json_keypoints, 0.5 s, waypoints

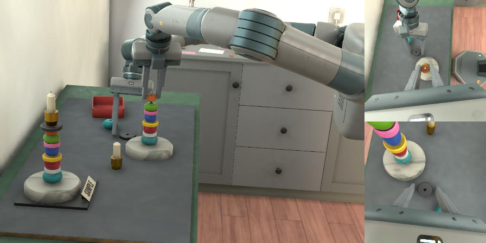R 763 16 29, 0 39 -92, 100 -1 0, 70. L 683 108 195, 11 -38 -92, -96 -27 0, 28. Camera 488 1752 743, 6 -93 -36, -99 -8 6
{"right": {"points": [762.7, -31.0, 139.4, 718.0, 16.4, 28.9, 808.5, 15.5, 29.0]}, "left": {"points": [669.8, 153.3, 305.1, 659.5, 101.5, 194.7, 705.9, 114.8, 194.7]}}

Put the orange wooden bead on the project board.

{"right": {"points": [761.7, -32.0, 150.3, 717.2, 15.4, 39.8, 807.7, 14.4, 40.0]}, "left": {"points": [636.2, 212.2, 348.4, 628.6, 161.2, 237.9, 669.5, 172.8, 237.9]}}
